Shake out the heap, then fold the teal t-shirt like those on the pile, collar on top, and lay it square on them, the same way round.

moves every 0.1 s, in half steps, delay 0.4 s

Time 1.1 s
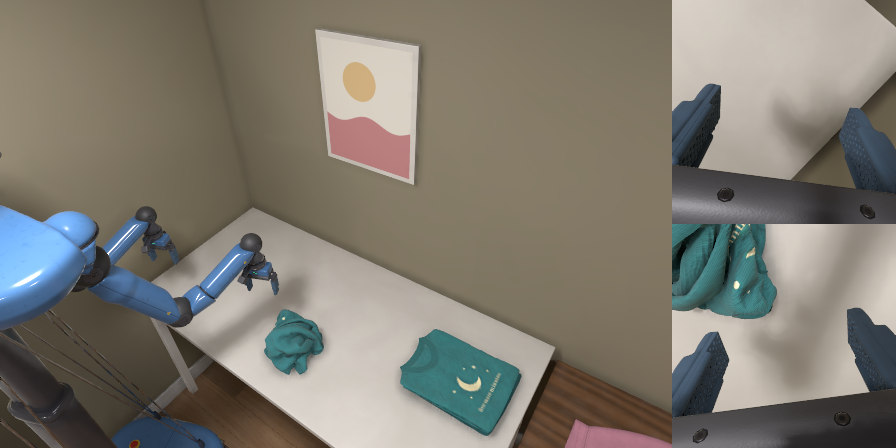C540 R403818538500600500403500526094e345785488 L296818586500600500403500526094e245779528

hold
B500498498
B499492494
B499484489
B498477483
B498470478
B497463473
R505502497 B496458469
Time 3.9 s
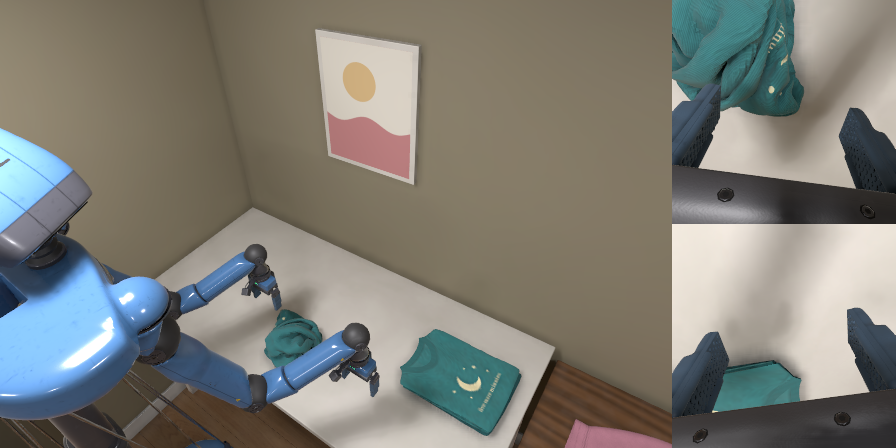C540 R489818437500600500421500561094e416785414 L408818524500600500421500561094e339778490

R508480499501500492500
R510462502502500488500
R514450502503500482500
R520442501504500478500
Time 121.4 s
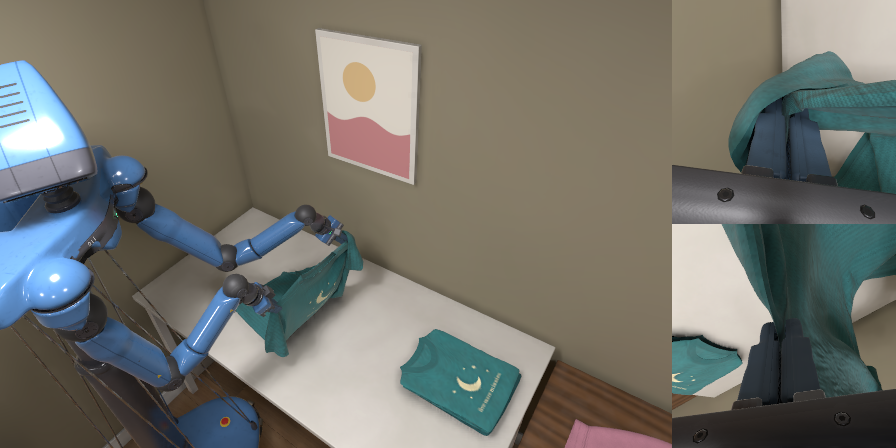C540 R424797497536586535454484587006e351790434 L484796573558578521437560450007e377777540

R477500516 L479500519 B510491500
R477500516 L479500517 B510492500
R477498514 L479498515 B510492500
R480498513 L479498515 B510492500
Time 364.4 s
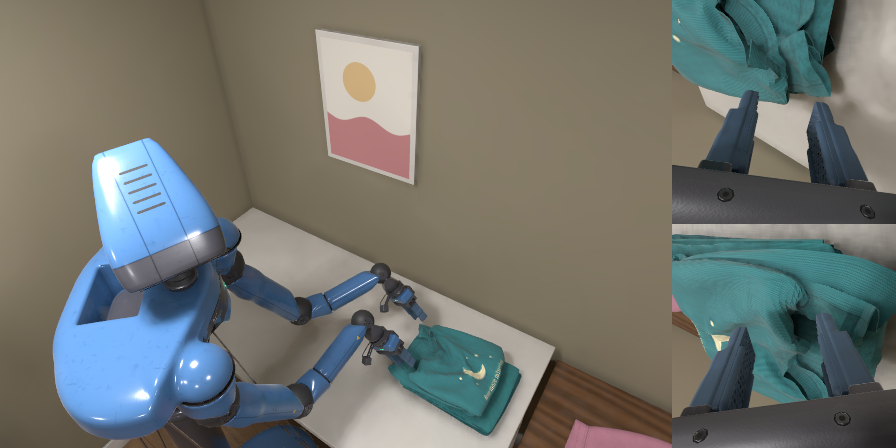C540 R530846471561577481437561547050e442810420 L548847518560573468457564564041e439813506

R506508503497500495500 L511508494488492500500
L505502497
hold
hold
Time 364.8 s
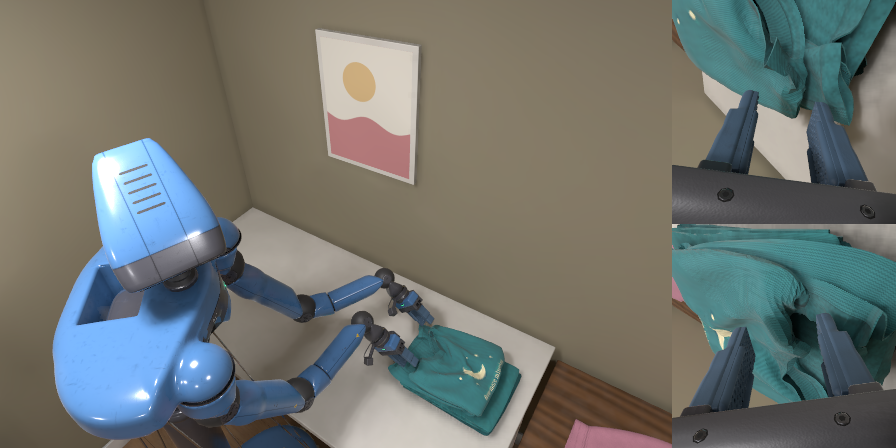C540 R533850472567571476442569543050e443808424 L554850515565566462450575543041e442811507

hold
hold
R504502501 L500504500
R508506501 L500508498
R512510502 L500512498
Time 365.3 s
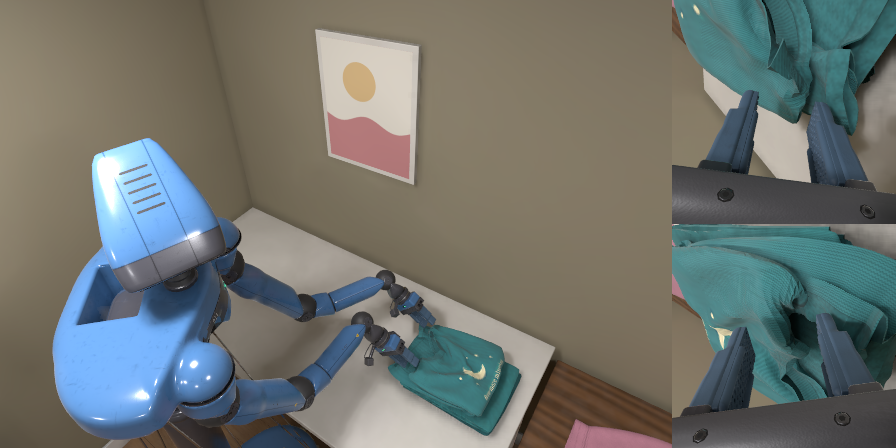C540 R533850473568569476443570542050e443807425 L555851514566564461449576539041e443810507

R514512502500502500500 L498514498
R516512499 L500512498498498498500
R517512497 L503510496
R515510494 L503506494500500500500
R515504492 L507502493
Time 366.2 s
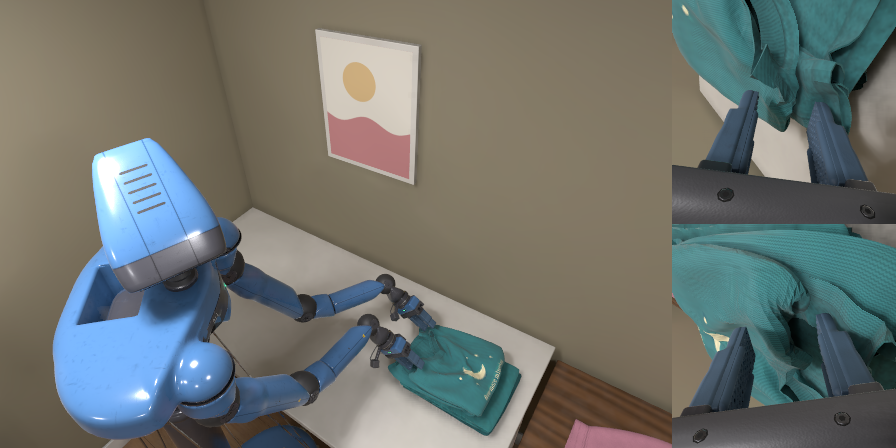C540 R538854472567569475443571543050e447804427 L556855513567564461449577539041e443810507

R519502485 L519502485
R518502487 L519500485
R514500490 L514502488
R510500491 L509500493
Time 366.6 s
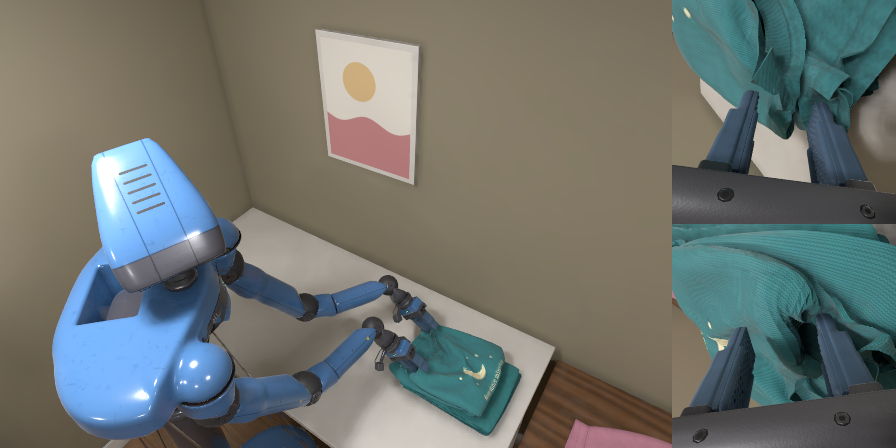C540 R542855470567569475443570543050e449803426 L558855512566564461449577539040e445809507

L505500497
hold
hold
hold
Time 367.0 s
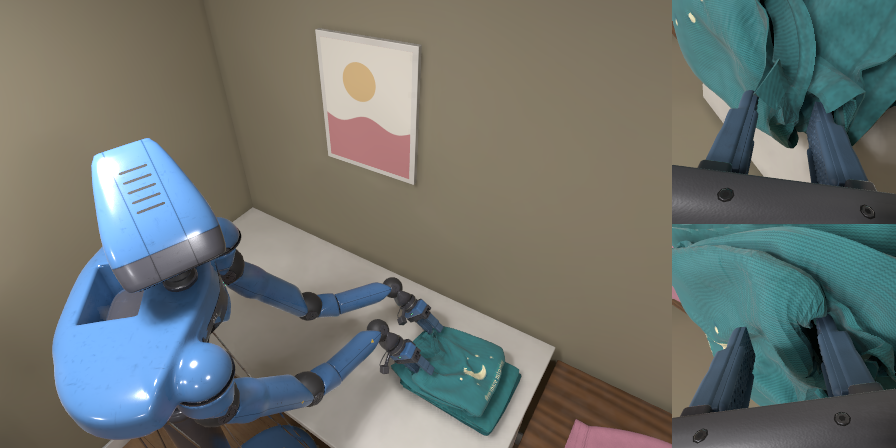C540 R546855467567570475443570543050e451802425 L562856509566564461449577539040e448807506

hold
R502502498
hold
hold
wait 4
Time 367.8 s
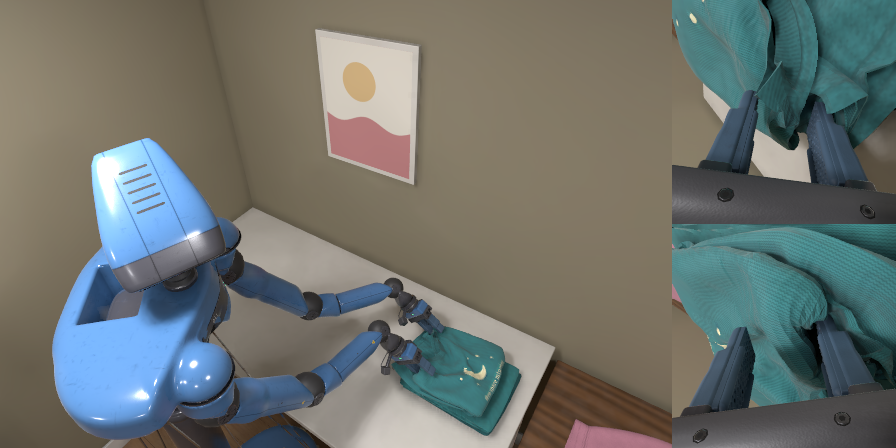C540 R546855466567570475443570543050e451802425 L562856508566564461449577539040e448807506

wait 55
R502502498498500498460 L502500498500500500460
R502502498498500498460
R500500500500500500460
R502500498500500500460 L500502500
R502500498500500500490 L500500500
R500500500500500500491
R498498502500500500495
R498498502500500500494
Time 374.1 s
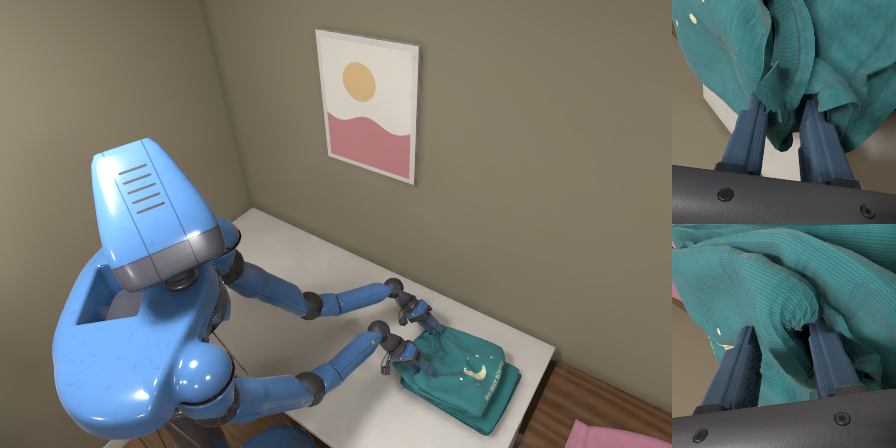C540 R546856466568569475444571543032e451802425 L562856508566564461449577539021e448807506

R500498500500500500490
R500500500500500500495
R500500500500500500494
R500498500500500500494
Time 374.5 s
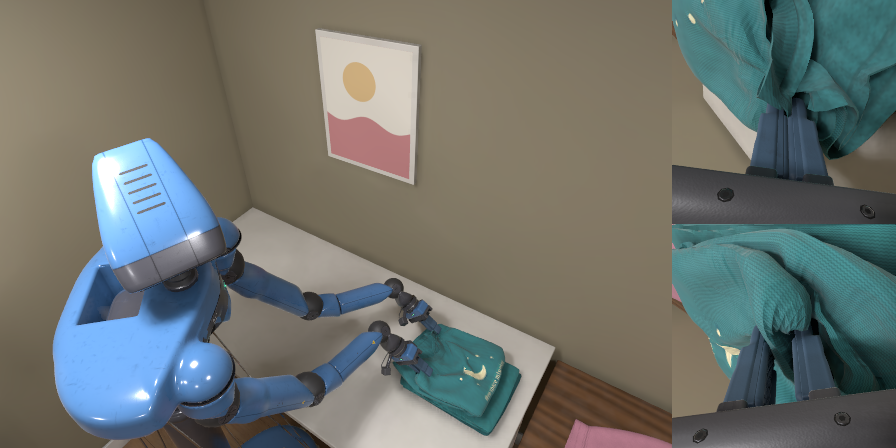C540 R546856466568569474444571543022e451802425 L562856508566564461449577539004e448807506

R500498500500500500494
hold
hold
hold
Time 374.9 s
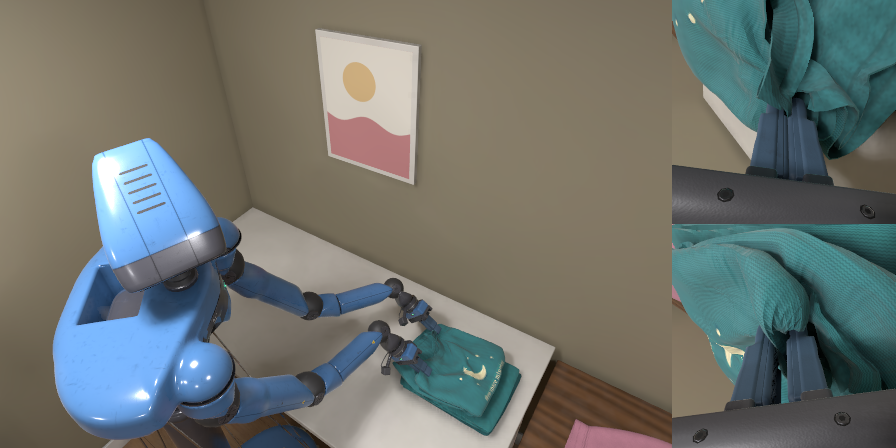C540 R546856466568569474444571543012e451802425 L562856508566564461449577539004e448807506

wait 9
R498498500
hold
hold
hold
hold
hold
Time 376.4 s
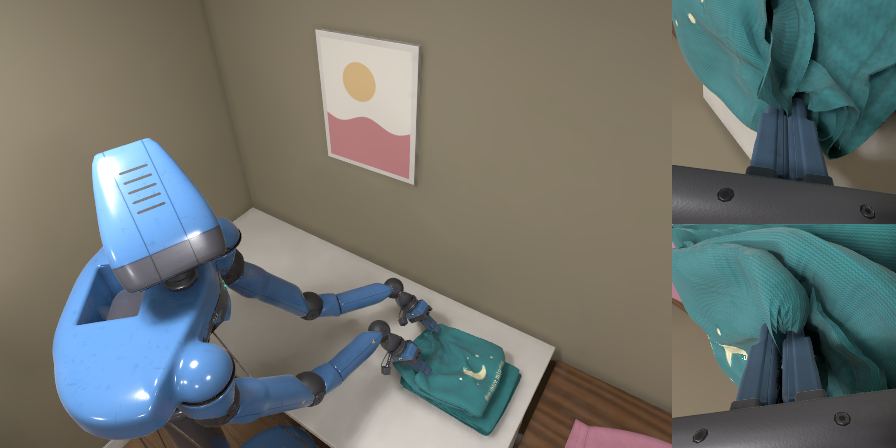C540 R546855466568569474444571543007e451802425 L562856508566564461449577539004e448807506

R498498502 L498498502
R493496503 L498496502
R489494506 L497494504
R485492508 L495492505
R482492509 L493492507
R480492511500498500500 L492492509
R482490511 L492490509
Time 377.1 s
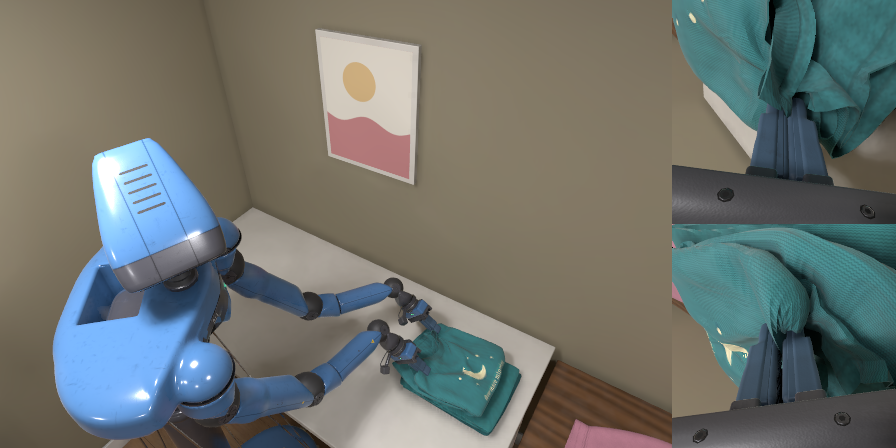C540 R546855467568569474444571543007e451803425 L562855509566564461449577539004e448807506

R485490508 L493492507
R487494506 L495494505
R491496505
L498498500
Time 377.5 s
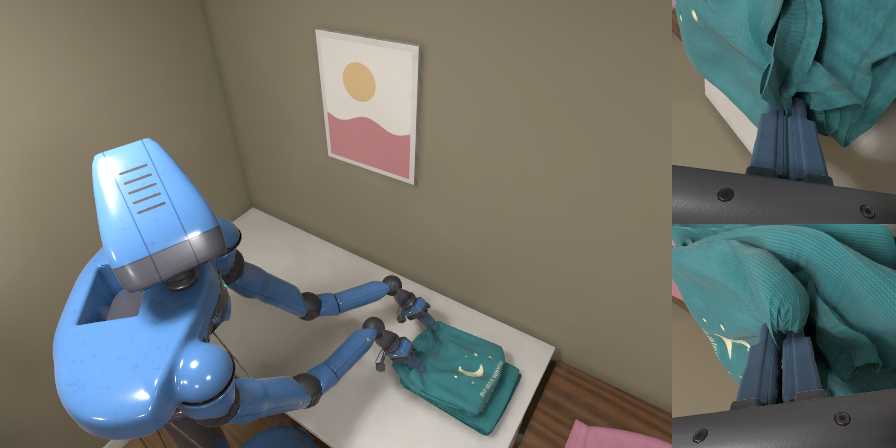C540 R542853469568569475443571542007e449804425 L561854510566564461449577539004e447808506

hold
R498500500
hold
hold
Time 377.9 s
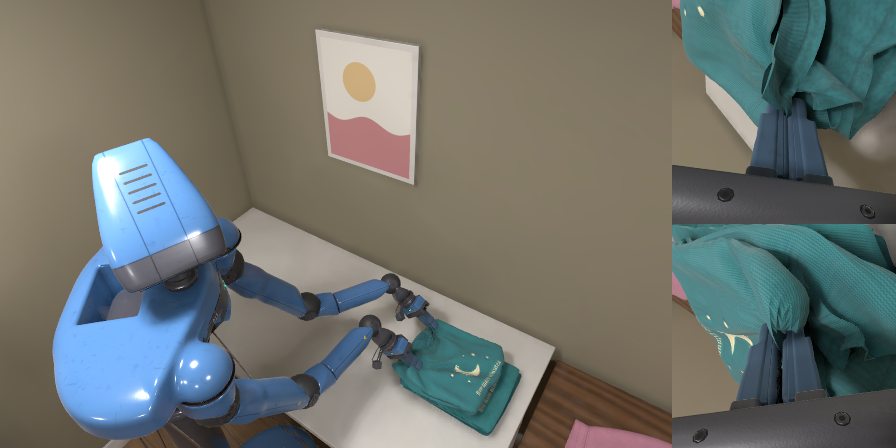C540 R539852470568569475443571542007e447805425 L560853511567564461449577539004e446808507

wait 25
R496496501 L497496504
R489494504 L495494505
R483492505 L493492507
R478490509 L490490511
R474490510 L488490512
R472492512 L486492514
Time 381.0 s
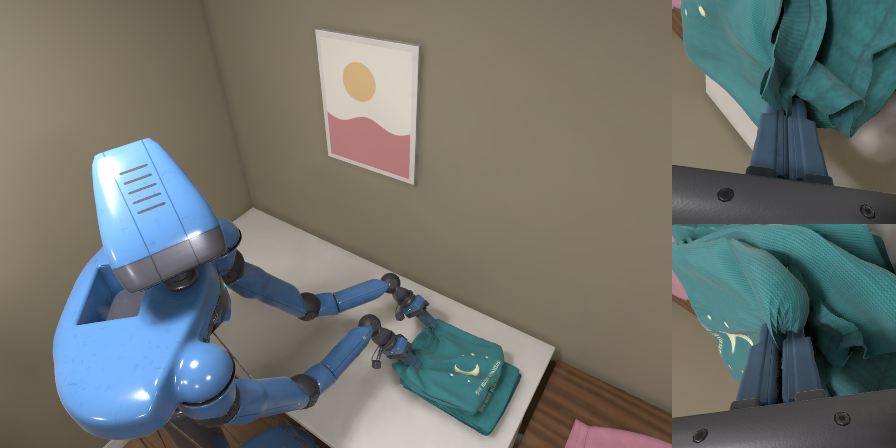C540 R539852470568569475443571542007e447805425 L560852511566564461449577539004e446808507

R472494512 L486494514500500502500
R472496510 L486494512
R474498512 L486496512
R474498512 L486500512
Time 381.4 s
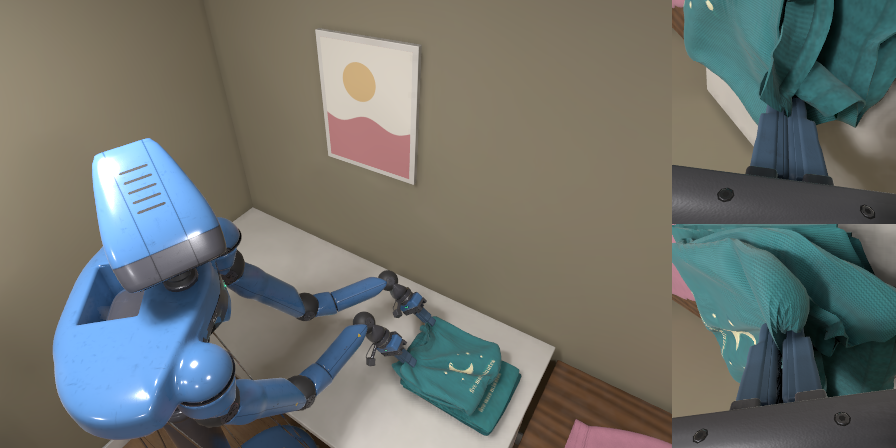C540 R535850472568569475443571542007e444806425 L558851513566564461449577539004e444809507

R474500512 L488502512
R474504512 L488504512
R474510512 L486506512
R476512512 L486508512
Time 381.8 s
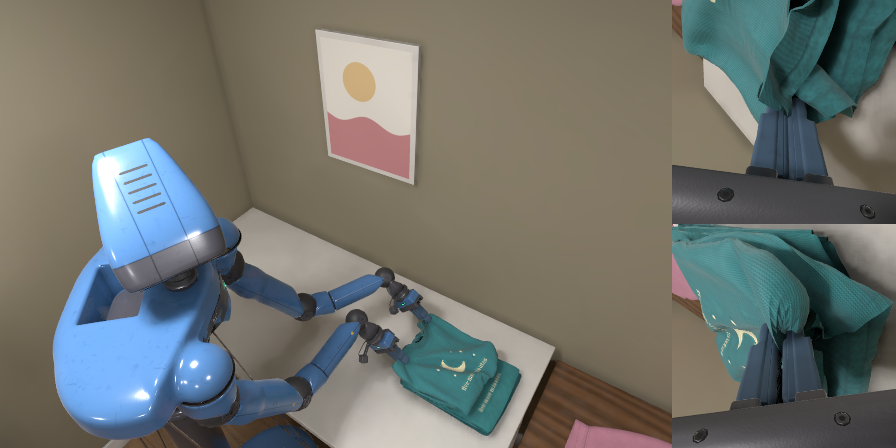C540 R528849475568569475443571542007e441808425 L554850517566564461448576538004e442810508

R478514511 L486510510
R478514509 L488510510
R483512507 L493508507
R489508506 L495506503
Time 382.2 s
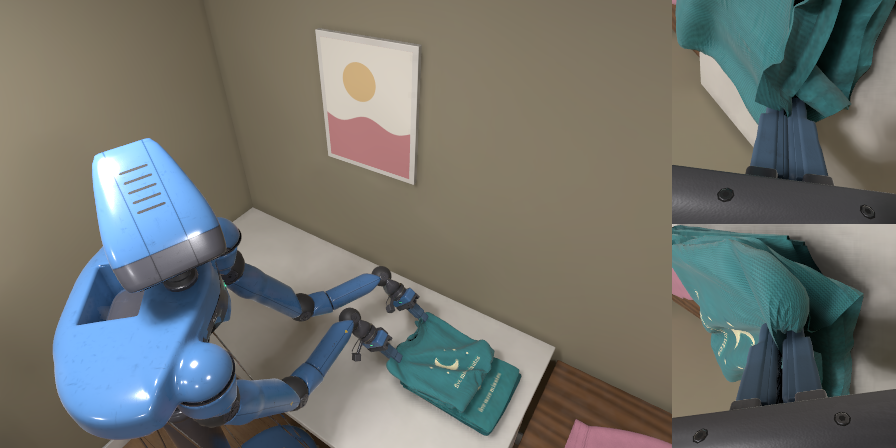C540 R522851478568569475443571542007e439809426 L552851519566564461448576539004e441811509

hold
L500500502
hold
hold
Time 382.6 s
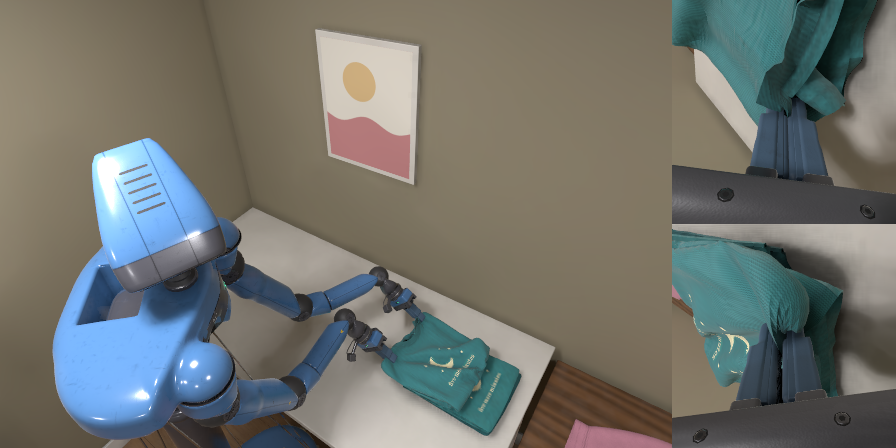C540 R519854480568569475443571542007e437809426 L549853521566564461448576538004e439812509

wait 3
R500504502 L498504498
R501508504 L498508498
R503510505502502500500 L496510497500500498500
R503508505 L496508497
R502504502500500500500
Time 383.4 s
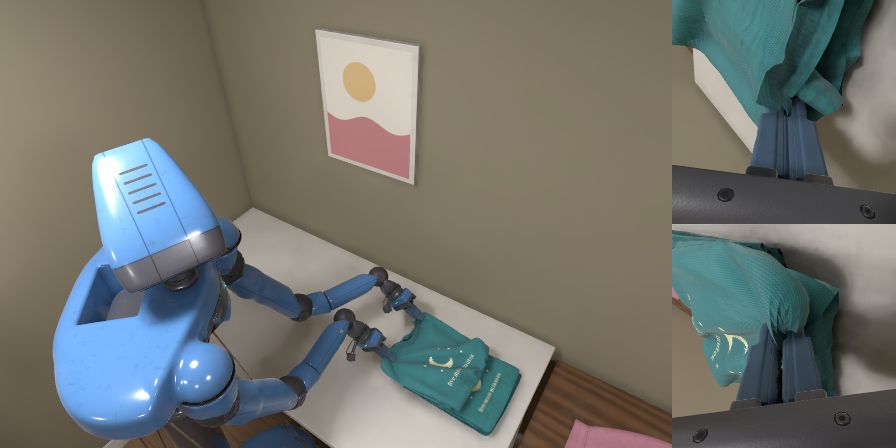C540 R518854480568569475443571542007e437809427 L549853521566564461448576539004e439812509

hold
hold
L500500500
R500500500500500500519 L500500500500500500522
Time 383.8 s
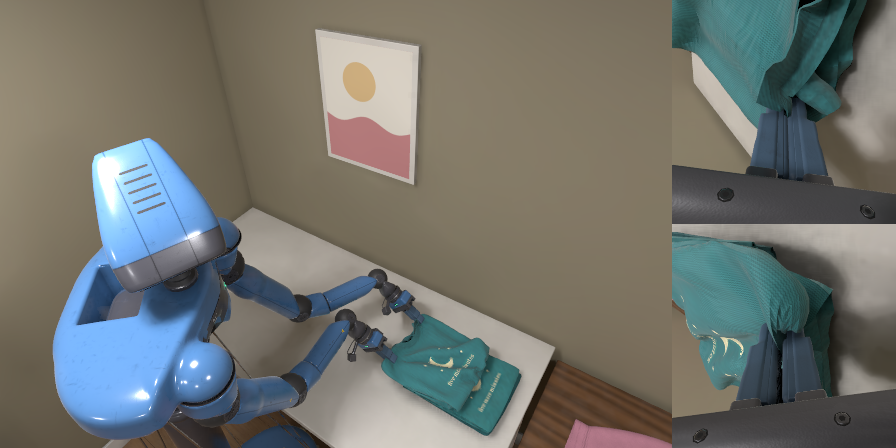C540 R519856481568569475444570543007e437808428 L549855521566564461449577539004e438813509

hold
hold
hold
hold
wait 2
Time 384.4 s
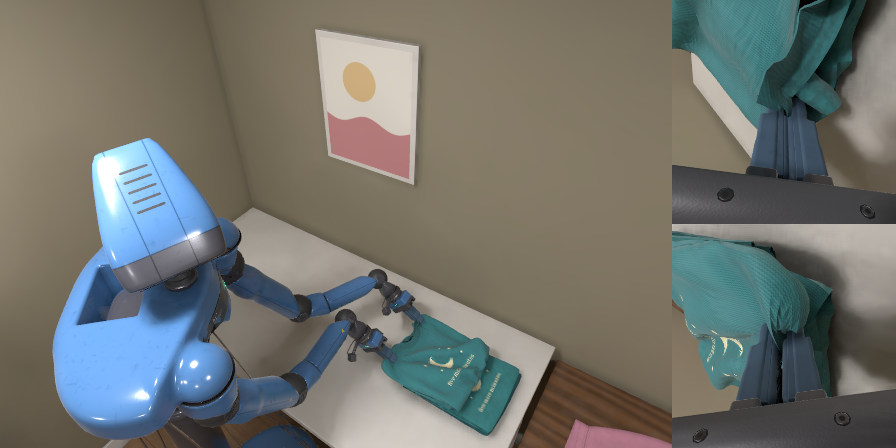C540 R519856481568569475444571543007e438807428 L549856521566564461449577539004e438813509

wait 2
R495498503 L496500501
R490498509502500502500 L493500505
R484496514503500505500 L489498508
R479494517503500505500 L486498510
R477494516503498505500 L482498511
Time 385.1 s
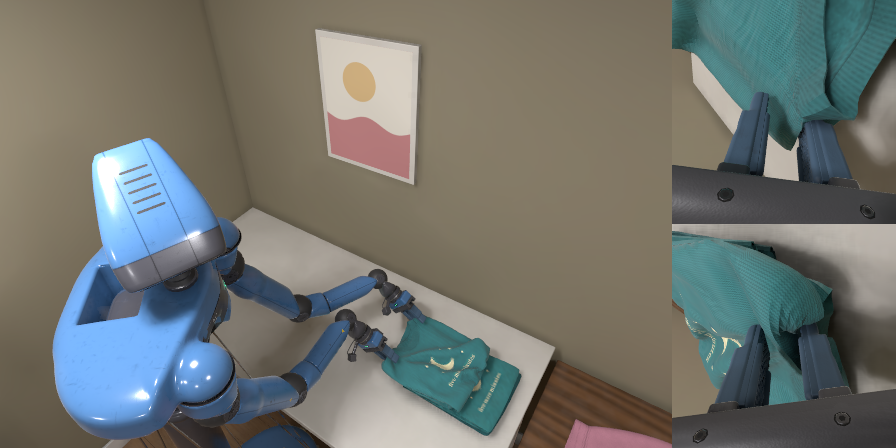C540 R519856481568569475444571543026e438807428 L549856521566564461449577539026e438813509

R479494515503498505500 L482496513502500500500
R482494513505500507500 L482496513
R482492513507500507500 L482498511502500502500
R482494511509498508500 L482496511503500505500
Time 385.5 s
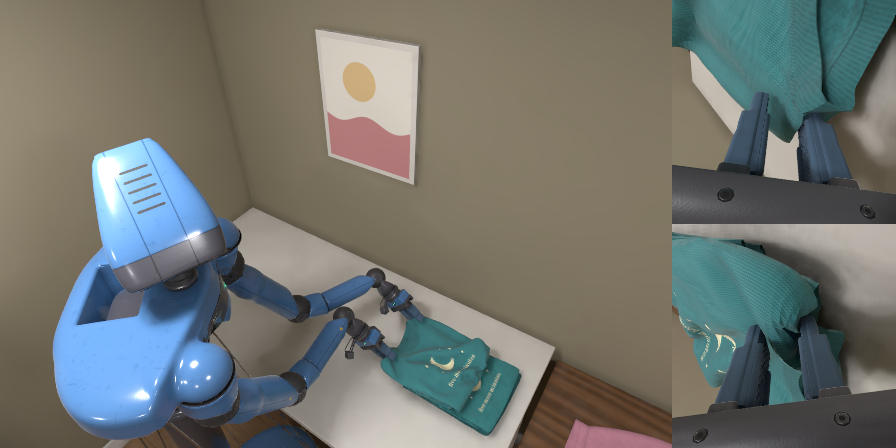C540 R516856484566571476442568544026e437807429 L547856522566564461449577539026e436813509

R482494509509498508500 L482494511503498505500
R483494507507498507500 L482492511503500505500
R485494506507498507500 L482490511503500505500
R487494504507500507500 L482490509503500505500
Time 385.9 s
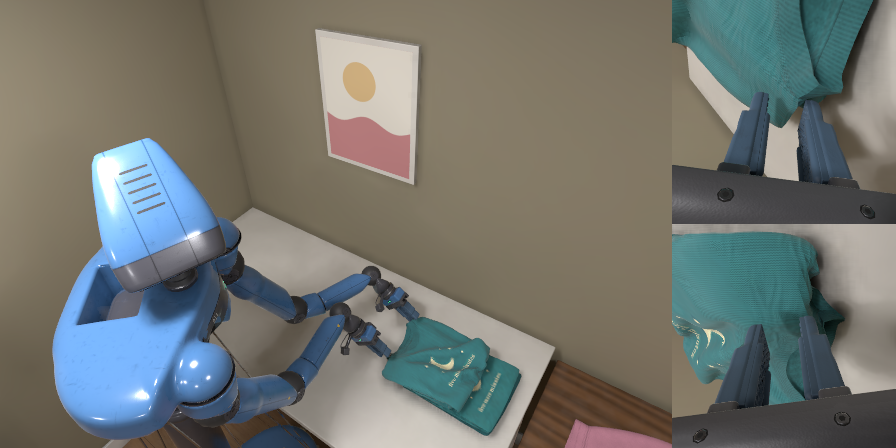C540 R512854487563575480438564546026e436807429 L543855525566565462448576539026e434815509

R489492502505500507500 L484492510503500505500
R492494501505500505500 L489494506501500504500
L493494503502500502500
R498498500 L496496501
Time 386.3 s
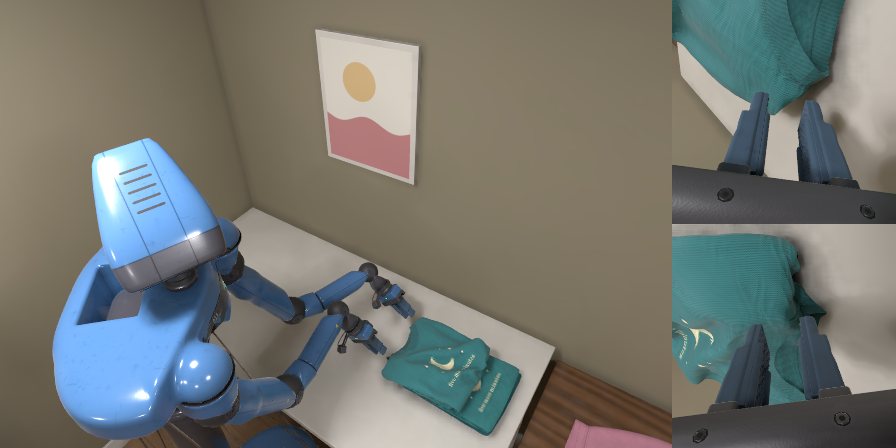C540 R508853489559580485434557549026e435809428 L539853528564568464445573541026e432816509

hold
hold
R500500500
R500500500500500500540 L500498500500500500540
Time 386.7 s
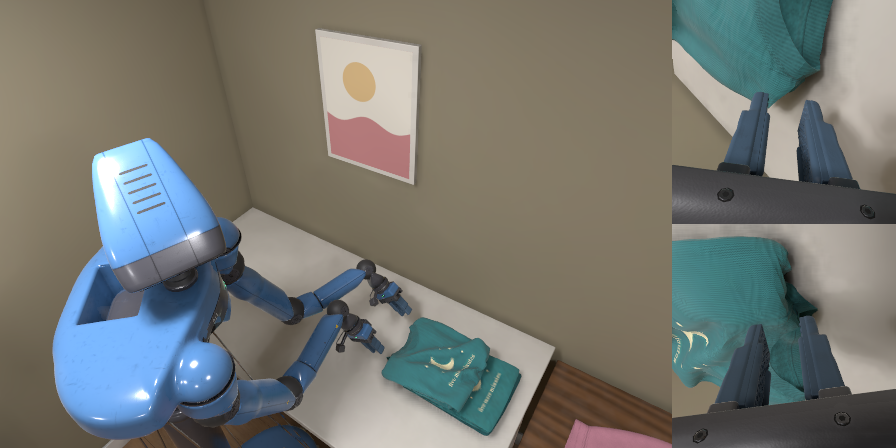C540 R506852489556582488432553551026e434810426 L536852529562570465443571542026e431816509

R499496496504500503540 L500496498504500503540
R495490491505498505540 L498492498509498506540
R490484484509498510540 L495486495514498511540
R489480480514500512540 L491480492520498515540
R487476478516500515531 L493476493525496518529
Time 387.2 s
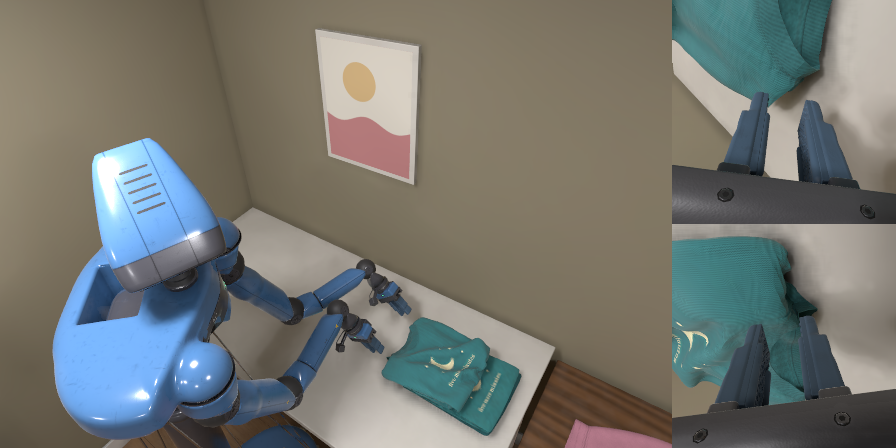C540 R506852489556582489432553551026e434810427 L536852529561571465443570543026e431816509

R486474475516498515500 L493474495527496521500
R486474475518498515500 L491472494527496521500
R486474475517500517500 L491474494527496519500
R486474475515500517500 L491474494527496519500
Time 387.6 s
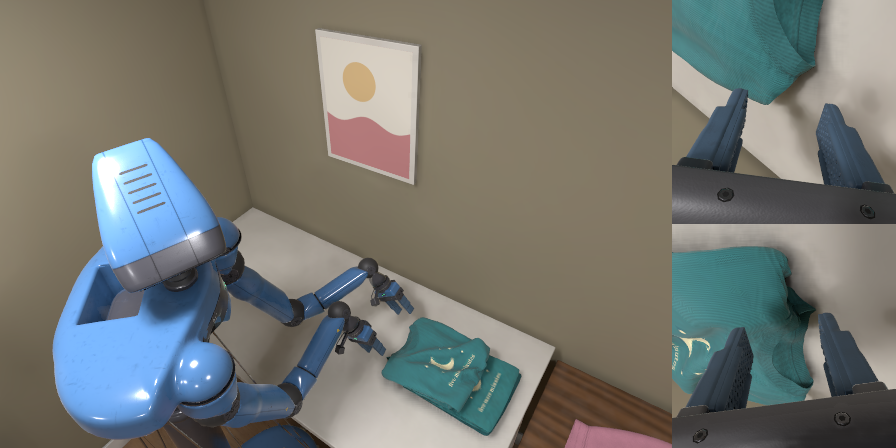C540 R504848486549587496428543555060e434812422 L535848528555580476436559550063e432816507

R486472477516498515500 L491472494527496521500
R486472477516498515500 L491470494527496521500
R486472475515500517500 L491472494527496519500
R486474477515500517500 L491472494525496518500
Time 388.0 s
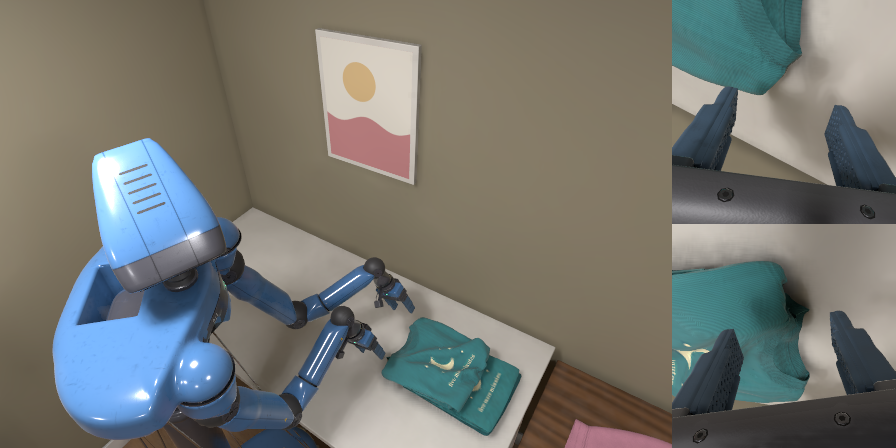C540 R501842480538592508423526559070e434815416 L533843527543590496427537558070e436815504

R487478480514498512500 L491474494521498518500
R490482484511498510500 L495480495516498513500
R493488491507500507500 L494488497511498508500
R497494495 L498492500
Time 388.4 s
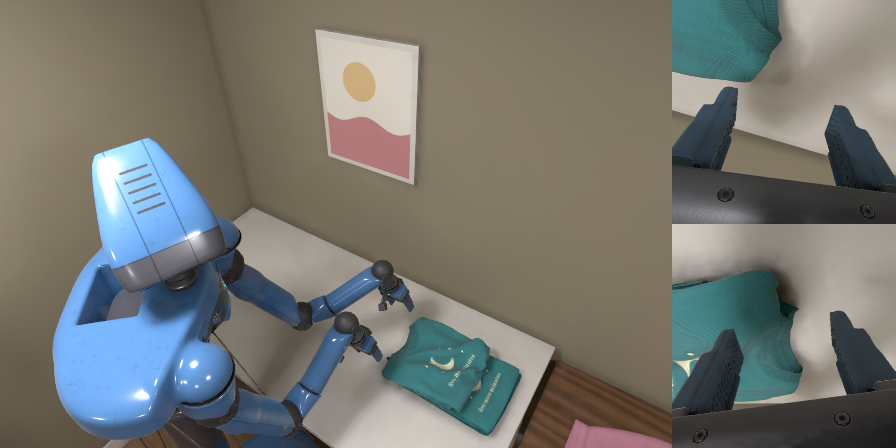C540 R498836475527594520421510560070e434817411 L531836526529594516422514561070e441813500

L500496502502500502500
R500500500500500500500
hold
hold
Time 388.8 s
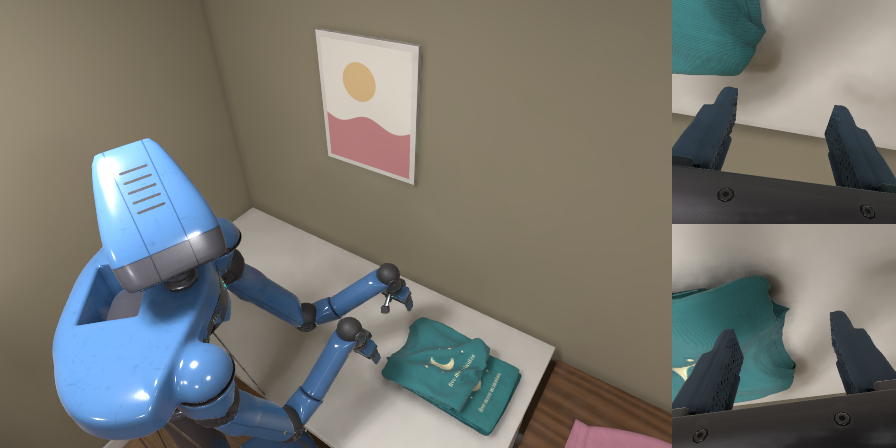C540 R496833472521594527420500560070e435818408 L529833525521594527420501560070e445810497

B502498500
B506493500
L500500498 B511488500
B516483500
B520479500
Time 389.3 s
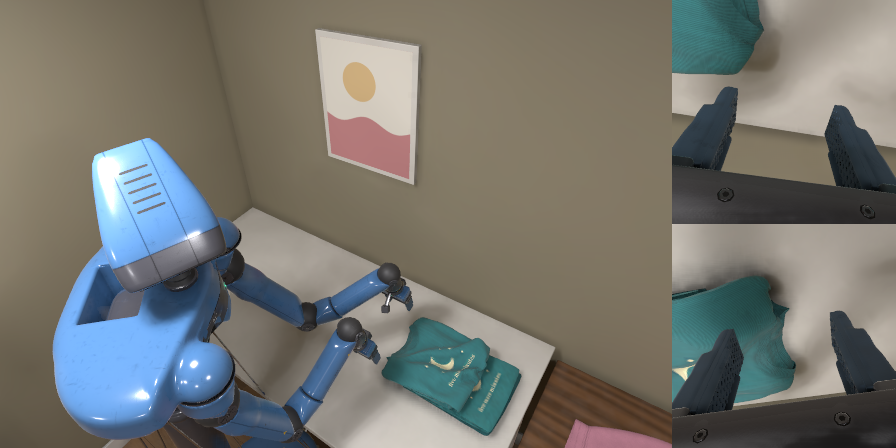C540 R496833472520594527420500560070e435818407 L530832525520594527420500560070e446810497

B523475500
B526472500
B529469500
B531467500
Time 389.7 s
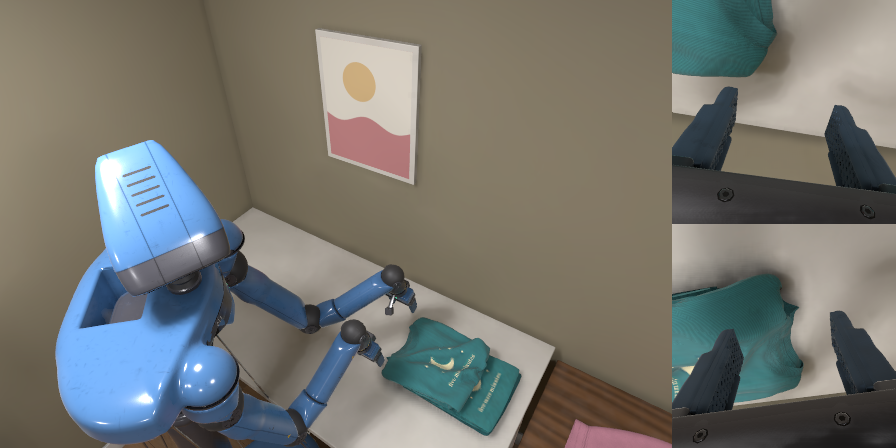C540 R499832469521594527420500560070e440818403 L533832523520594527420500560070e451810493

B533465500
B535464500
B535463500
B535462500
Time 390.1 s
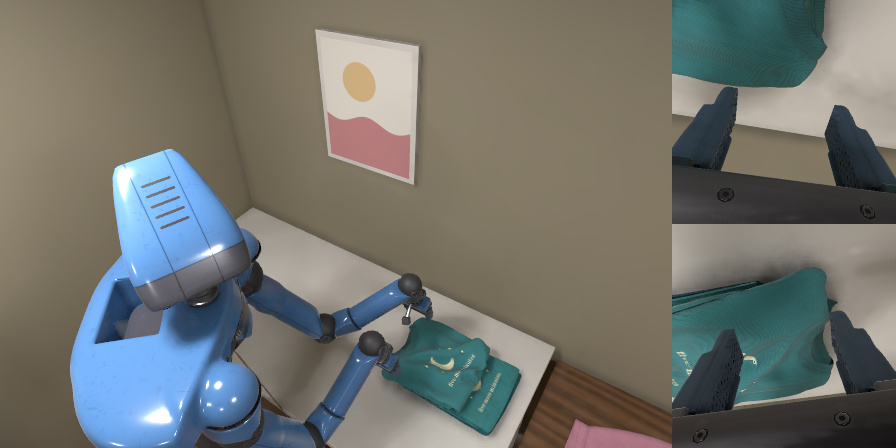C540 R513833457521594527420500560070e453818393 L547832510520594527420500560070e464810482

B535463500
B534464500
B532466500
B530468500
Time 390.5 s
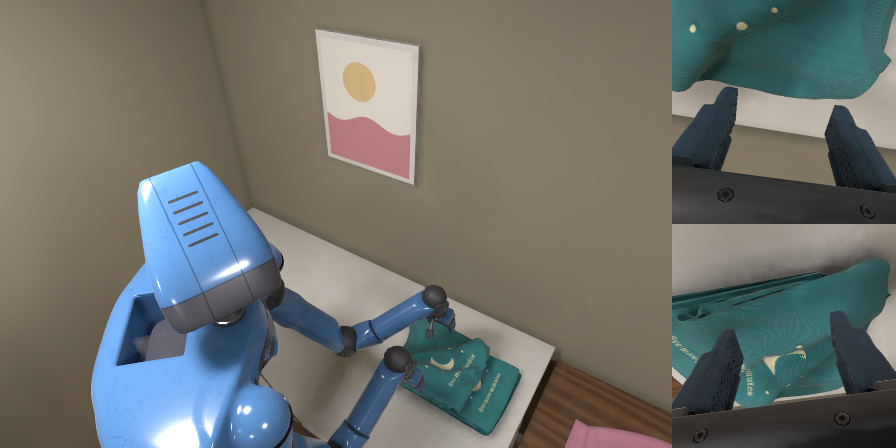C540 R531833443521594527420500560070e470818379 L564832496520594527420500560070e480810468

B527472500
B524475500
B520478500
B516482500
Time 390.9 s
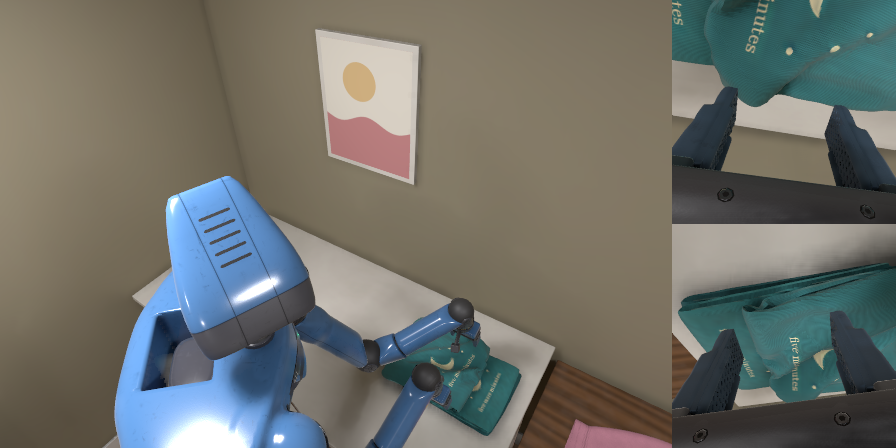C540 R546833431520594527420500560070e486818365 L579832484520594527420500560070e497810454

B512487500
B508492500
B504496500
hold
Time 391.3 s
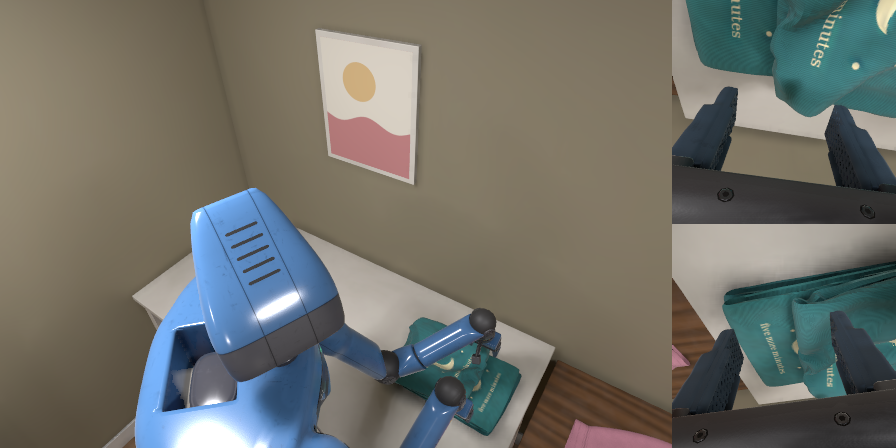C540 R560833419520594527420500560070e499818355 L593833472520594527420500560070e510810444

hold
hold
hold
hold
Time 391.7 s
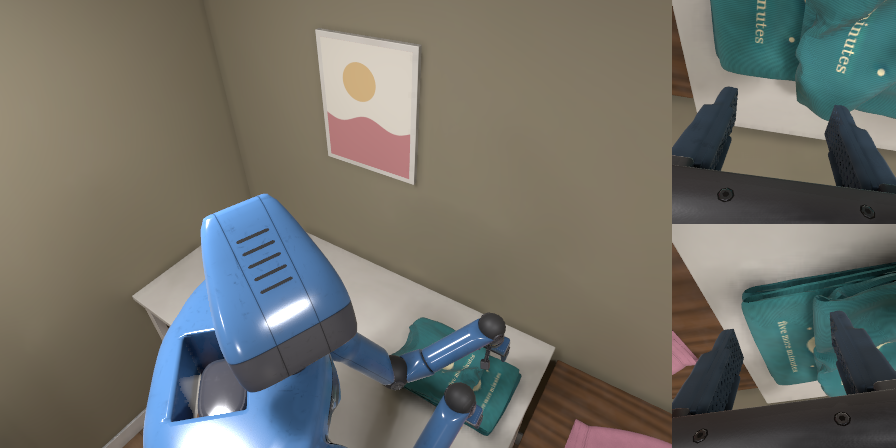C540 R564833415520594528420500560070e503818351 L598832468520594527420500560070e514810440

R503506507500500502482 L501504504500500502482
R503512517499500504500 L502510511502500502500
R505522531499500506500 L503516521503500505500
R509530542499500508500 L504522527503500507500
